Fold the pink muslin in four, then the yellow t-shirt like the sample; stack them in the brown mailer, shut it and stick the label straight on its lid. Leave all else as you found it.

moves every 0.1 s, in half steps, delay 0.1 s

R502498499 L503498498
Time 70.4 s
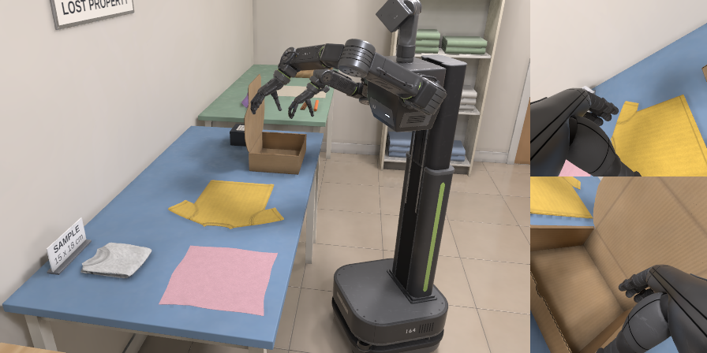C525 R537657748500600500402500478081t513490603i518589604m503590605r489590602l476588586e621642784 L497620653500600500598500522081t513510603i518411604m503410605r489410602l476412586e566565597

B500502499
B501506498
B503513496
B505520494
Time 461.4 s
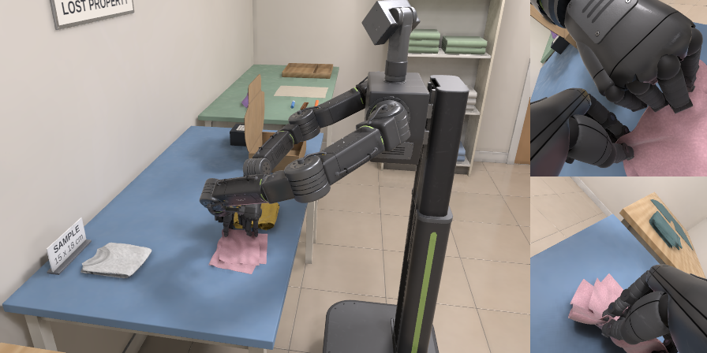C525 R486688549495600498482497402000t512528606i520538604m502538605r492536547l482535543e531629634 L466688553496600499482498402000t511471606i521460605m505458607r491464547l482465543e523618500

R503472498505500504500 L503470498505500504500
R504478500504500502500e498492497 L503478498
R503486501e501502495 L503486501
hold
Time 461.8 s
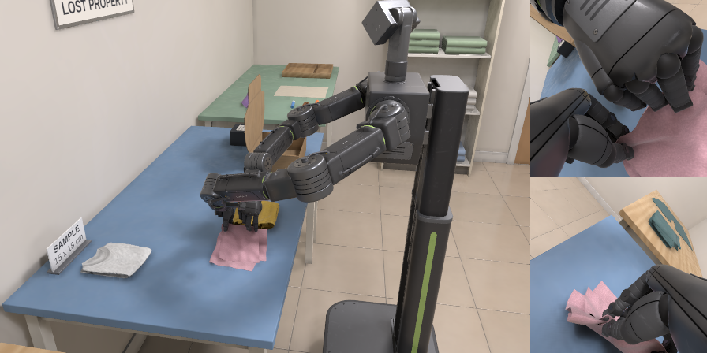C525 R486683549493600501482500402000t512528606i520538604m502538605r492536547l482535543e530626634 L466683552493600501482500402000t511471606i521460605m505458607r491464547l482465543e524616497

hold
R504498502
hold
L503498501
R504496502
R504492502501500502500 L503492501
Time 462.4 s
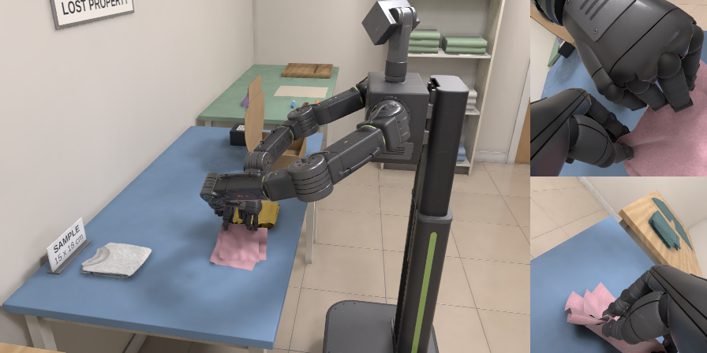C525 R486683549493600501482500402000t512528606i520538604m502538605r492536547l482535543e530626634 L466683552494600501482500402000t511471606i521460605m505458607r491464547l482465543e524616497

R503484501 L503484501499500503500e499488498
R504476502500500504500 L503476501500500504500
R504470502500500504500 L504468502501500506500
R505464504501500506500 L504464502501502506500
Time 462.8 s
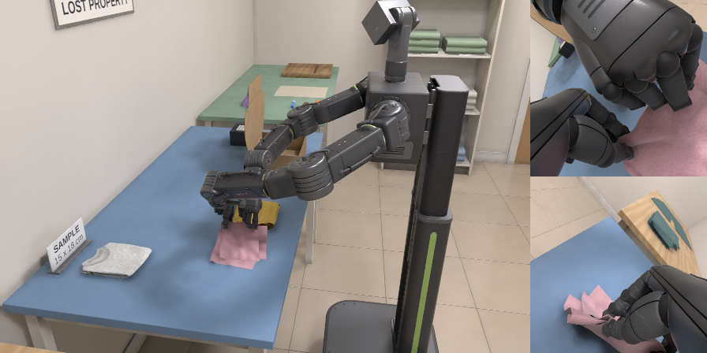C525 R486680549492600502482500402000t512528606i520538604m502538605r492536547l482535543e530625634 L466681552492600501482500402000t511471606i521460605m505458607r491464547l482465543e525614496

R504458502501500506500 L504458502501502506500
R504452502501500509500m502494497 L504454502501500506500
R505450504501500509500 L506450506502500508500
R508448509 L508450509501500506500
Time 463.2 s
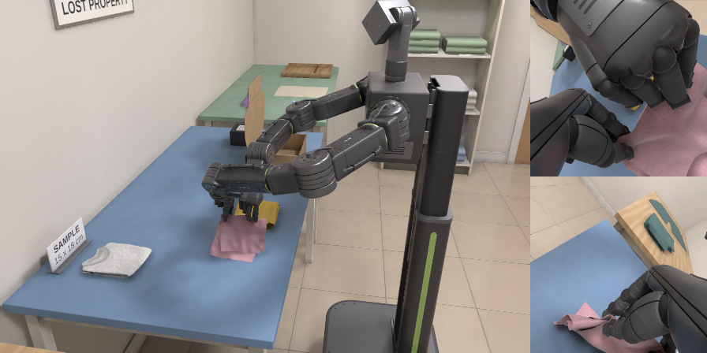C525 R486674549488599502482500402000t512529606i520539604m503539605r492536547l482535543e528621637 L466674553488599502482500402000t511471606i521460605m505458607r491464547l482465543e526612494

R514448515501500506500 L511448514501500506500
R518450522 L518450522500500504500
R524452528500500504500 L524450528500500504500
R528456535500500504500 L527454533500500504500e505476492
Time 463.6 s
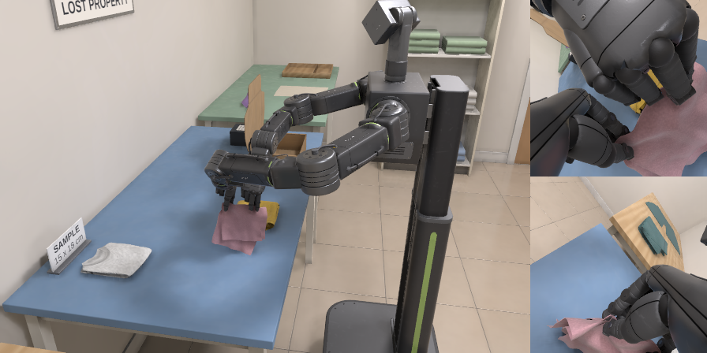C525 R488665551484599503482500402000t512529606i521539605m504540606r492536547l482535543e526616641 L467665555485599503482500402000t511471606i521460605m505458607r491464547l482465543e528609491

R528462539500500504500e493472546 L527462538500500504500e503480493
R526470540502500503500 L526470540500500504500
R523478540 L525478539
R523486540501500502500 L523484540
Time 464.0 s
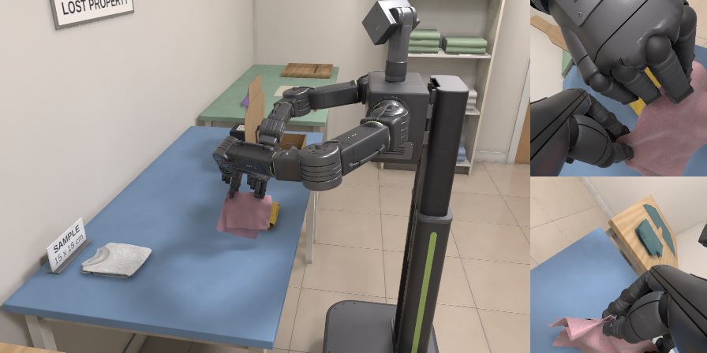C525 R492658557481598503482500402000t512529606i521539604m504540606r492536547l482535543e525612650 L471658561481598503482499402000t511471606i521460605m505458607r491464547l482465543e529605490

R523488540 L523488540501500502500
R523490542 L524490544
R524490544 L524490544
R523492547 L523490547
